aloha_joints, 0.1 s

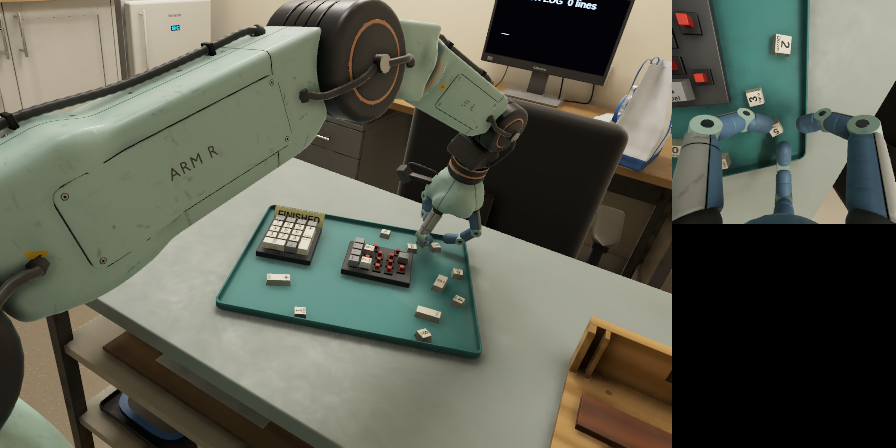R joints 105 69 48 27 61 -13, -171 -711 24, 18 -18 -97, -24 -96 13, 29, tips 0 -23 132, 20 11 133, -20 11 132. Torso joints 191. Base. Camera -318 62 468, 35 -79 -50, -88 -46 12
[1.831, 1.203, 0.832, 0.464, 1.065, -0.230, 0.21, 0.000, -0.023, 0.132, 0.020, 0.011, 0.133, -0.020, 0.011, 0.132, 0.191, 0.000, 0.000, 0.000]

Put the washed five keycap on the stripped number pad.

[1.835, 1.213, 0.814, 0.470, 1.076, -0.177, 0.21, 0.000, -0.023, 0.132, 0.019, 0.011, 0.133, -0.020, 0.011, 0.132, 0.191, 0.000, 0.000, 0.000]
